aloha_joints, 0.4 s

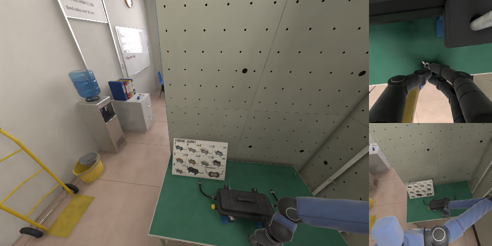R joints 72 65 -124 131 -53 -37 -115, 359 -356 22, 0 -1 -100, -16 -99 1, 0, tips 0 -8 175, 15 7 177, -15 4 176. Torso joints 893. Base. Camera 142 4 927, 81 12 -57, 14 -99 -1
[1.253, 1.127, -2.161, 2.283, -0.925, -0.648, -2.000, 0.00, 0.000, -0.008, 0.175, 0.015, 0.007, 0.177, -0.015, 0.004, 0.176, 0.893, 0.000, 0.000, 0.000]

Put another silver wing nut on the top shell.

[1.287, 1.138, -2.148, 2.323, -0.990, -0.639, -1.931, 0.00, 0.000, 0.000, 0.171, 0.015, 0.000, 0.174, -0.015, -0.001, 0.174, 0.893, 0.000, 0.000, 0.000]
